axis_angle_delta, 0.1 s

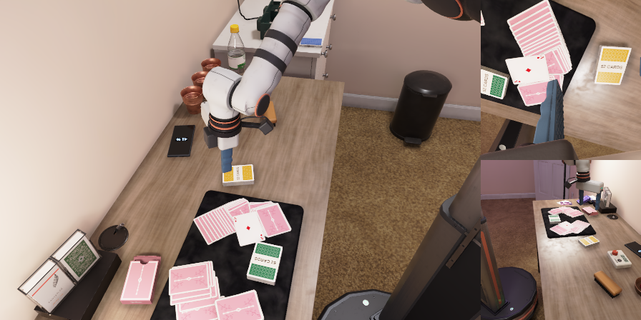R 286 -434 170, 7 -3 -100, -10 -99 3, 82. Camera 489 79 731, -30 -64 -70, -88 48 -6

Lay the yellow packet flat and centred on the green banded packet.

position: -2.1 -1.6 -3.5; rotation: -0.21 -0.61 -0.76 8.5
